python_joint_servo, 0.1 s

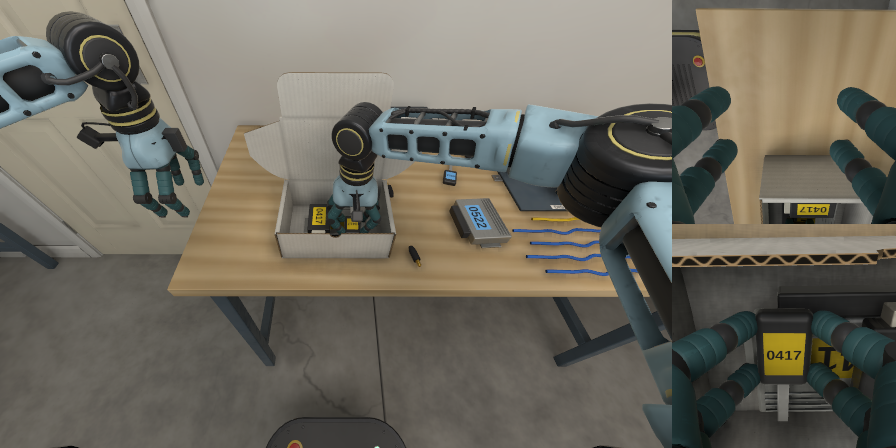R joints 100 16 -108 80 102 -77 -28, 510 -35 42, 0 0 -100, 1 100 0, 28, tips 19 -22 131, 19 22 131, -19 22 131, -19 -22 131. L joints 115 57 -105 99 -76 94 41, 479 272 161, 0 0 -100, 100 0 0, 61, tips 19 39 131, 19 -39 131, -19 -39 131, -19 39 131. Torso joints 599. Base. Head 0 50. Camera 131 1 495, 64 0 -77, 0 -100 0
right.servo_j([1.744, 0.271, -1.881, 1.390, 1.783, -1.343, -0.496])
right.gripper.move(0.028)
right.move_thumb(0.019, -0.022, 0.131)
right.move_index(0.019, 0.022, 0.131)
right.move_middle(-0.019, 0.022, 0.131)
right.move_ring(-0.019, -0.022, 0.131)
left.servo_j([2.006, 0.995, -1.826, 1.737, -1.324, 1.639, 0.721])
left.gripper.move(0.061)
left.move_thumb(0.019, 0.039, 0.131)
left.move_index(0.019, -0.039, 0.131)
left.move_middle(-0.019, -0.039, 0.131)
left.move_ring(-0.019, 0.039, 0.131)
torso.move(0.599)
base.move(0.000, 0.000, 0.000)
head.move(0.000, 0.872)

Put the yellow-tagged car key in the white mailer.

right.servo_j([1.745, 0.271, -1.880, 1.390, 1.783, -1.344, -0.496])
right.gripper.move(0.029)
right.move_thumb(0.019, -0.023, 0.131)
right.move_index(0.019, 0.025, 0.131)
right.move_middle(-0.019, 0.024, 0.131)
right.move_ring(-0.019, -0.025, 0.131)
left.move_thumb(0.019, 0.038, 0.131)
left.move_index(0.019, -0.040, 0.131)
